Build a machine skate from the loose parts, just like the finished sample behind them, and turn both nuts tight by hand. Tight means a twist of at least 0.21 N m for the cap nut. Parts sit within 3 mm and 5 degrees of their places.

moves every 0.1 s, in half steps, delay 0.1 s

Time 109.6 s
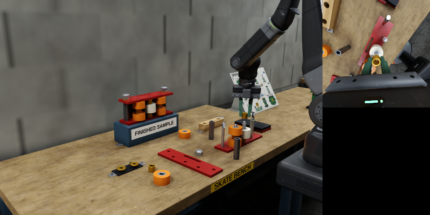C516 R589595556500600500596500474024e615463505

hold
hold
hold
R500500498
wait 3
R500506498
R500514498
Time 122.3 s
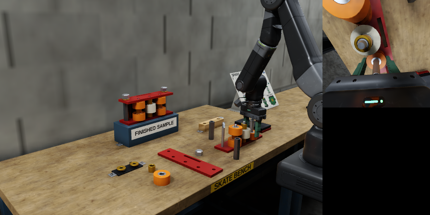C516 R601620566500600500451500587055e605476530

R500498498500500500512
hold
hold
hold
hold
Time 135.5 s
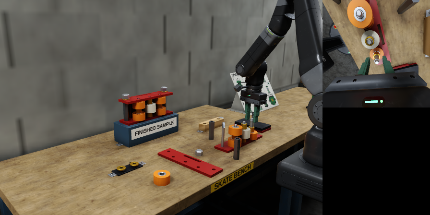C516 R599601564500600500451500587037e614467516

R436470437
R425484428
R421490427
R419490425
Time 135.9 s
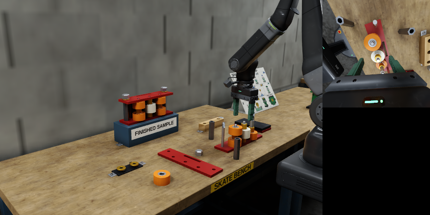C516 R584596550501600500451500587074e614463504

R419494425
R419498425
R421502425
R421506425
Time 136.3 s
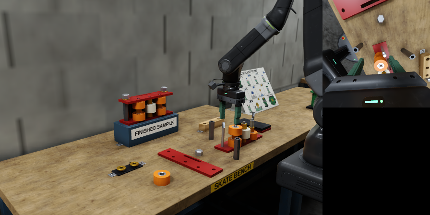C516 R566594534501600500451500587074e609463496

R419512427
R419516427
R421520427
R421520427
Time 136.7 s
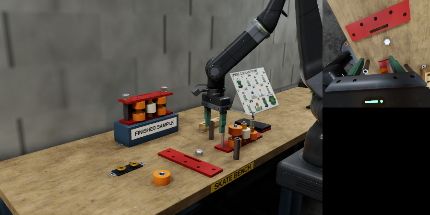C516 R549597518501600500451500587074e600465490

R419520427
R419520427
R421520427
R421520427
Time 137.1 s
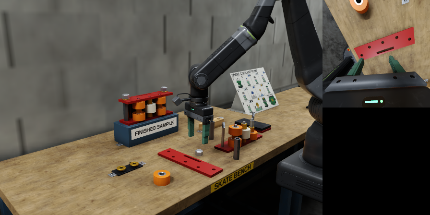C516 R531601501501600500451500587074e588470483

R421520427
R421518429
R421518429
R426520430
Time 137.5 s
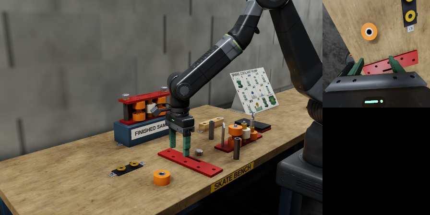C516 R513606485501600500451500587074e576478475

R439528441
R452536454
R474534474
R491526489
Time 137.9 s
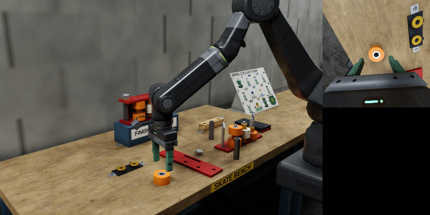C516 R500613473501600500451500587074e566487468

R500512498
hold
hold
hold
hold
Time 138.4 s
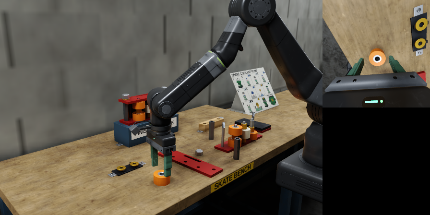C516 R500615472500600500451500587074e563489467

R502498502
hold
R502498502
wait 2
R504504504
R507510505
R507522505
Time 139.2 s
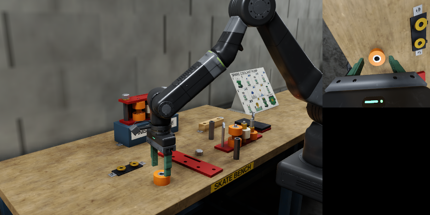C516 R500616473500600500451500587074e563490467

R504530504
R502526502
R502516502
R502506502
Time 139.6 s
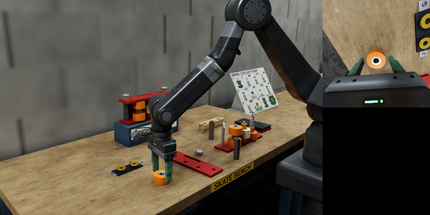C516 R500622474501600500451500587074e560492467

hold
hold
R502498500500500502460
R502498500500500502460
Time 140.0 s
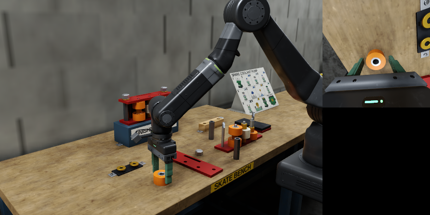C516 R500623474500600500451500587074e560493467

R504498500500500500460
hold
R502500500500500500460
R502498500500500500490
